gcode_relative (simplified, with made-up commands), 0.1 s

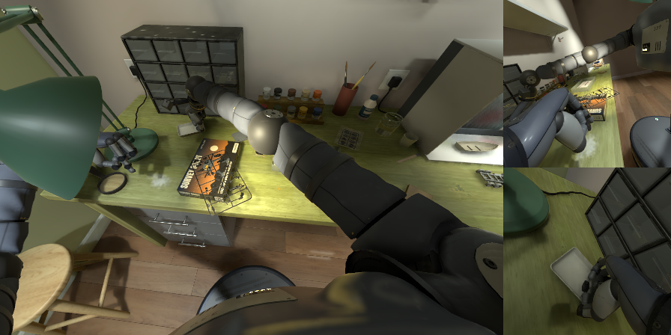R 740 45 8, -9 -4 -100, 94 34 -10, 16, tips 16 25 106, 17 69 107, 6 43 73, -10 40 63, -22 39 57. L 479 219 111, -41 -42 -81, -6 90 -43, 0, tips 21 -44 80, 17 -47 124, 6 -43 74, -10 -40 66, -22 -39 60. Camera 122 -20 467, 60 -17 -78, -27 -96 0

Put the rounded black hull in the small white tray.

T1 G91 G1 X0.0 Y0.0 Z0.0 A0.0 B0.0 C0.0 S21.4
T1 M100 (thumb) 1.3 -0.6 0.0
